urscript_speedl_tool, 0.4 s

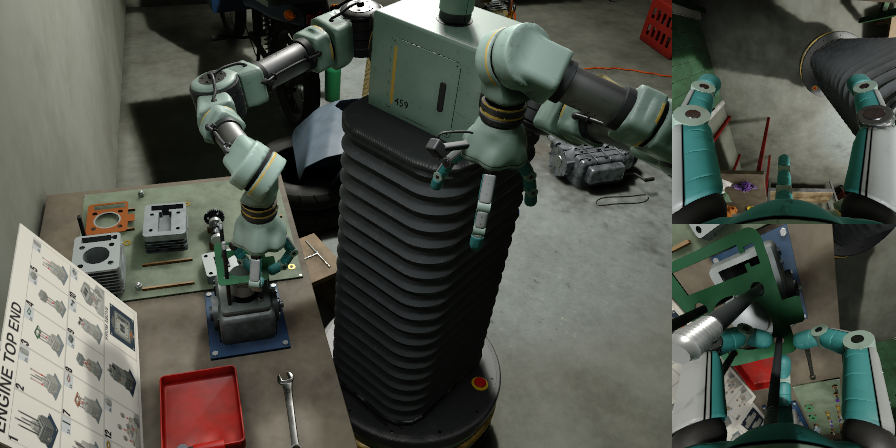R -109 820 847, -2 100 3, 82 3 -58, 26, tips 0 -23 132, 17 10 132, -18 9 132. L 235 585 765, 0 100 0, -72 0 70, 142, tips 0 82 147, 71 -41 147, -71 -41 147. Base. Camera 971, 2 63 77, 100 -3 0

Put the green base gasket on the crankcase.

speedl(in_tool([0.000, 0.000, 0.002, 0.00, 0.00, 0.00]), a=5) # right
rq_move(235) # right
set_thumb([0.000, -0.005, 0.003]) # right
set_index([0.005, 0.005, 0.002]) # right
set_middle([-0.007, 0.005, 0.005]) # right
speedl(in_tool([0.000, 0.000, 0.000, 0.00, 0.00, 0.00]), a=5) # left
rq_move(0) # left
set_thumb([0.000, 0.000, 0.000]) # left
set_index([0.000, 0.000, 0.000]) # left
set_middle([0.000, 0.000, 0.000]) # left
set_base([0.000, 0.000, 0.000])
